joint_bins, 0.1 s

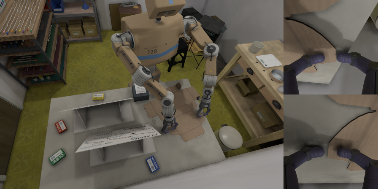R joints 90 0 -124 42 -46 9 54, 610 -151 3, 38 7 -92, 1 100 8, 20, tips 0 -19 129, 0 18 130. L joints 89 2 -122 47 -42 1 50, 621 137 3, 46 -10 -88, 8 99 -8, 20, tips 0 19 130, 0 -18 130. Torso joints 509. Base. Camera 757 -509 973, -44 27 -85, 44 90 6

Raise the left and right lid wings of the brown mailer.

127 127 127 125 128 130 127 41 128 128 128 128 128 128 127 127 128 125 128 129 127 41 128 128 128 128 128 128 128 128 128 128
